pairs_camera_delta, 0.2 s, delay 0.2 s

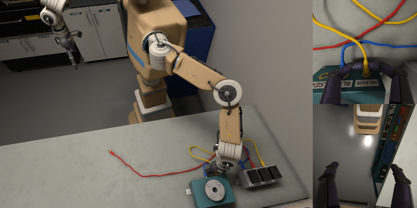R -441 -249 916, 3 55 83, 32 78 -53, 126, tips 0 -74 146, 0 74 147. L 291 343 850, 3 59 81, 99 -15 7, 7, tips 0 14 129, 0 -9 130. Base. Camera 941, -3 -56 -83

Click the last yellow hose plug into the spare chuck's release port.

R: position x=+0 y=+0 z=+0 | L: position x=+0 y=-2 z=+1 rotation rx=+0.1 ry=+0.0 rz=+0.0 grip=+14 thumb thumb_x=+0 thumb_y=+7 thumb_z=+0 index index_x=+0 index_y=-9 index_z=-1 | base forward=+0 left=+0 turn_left=+0.0
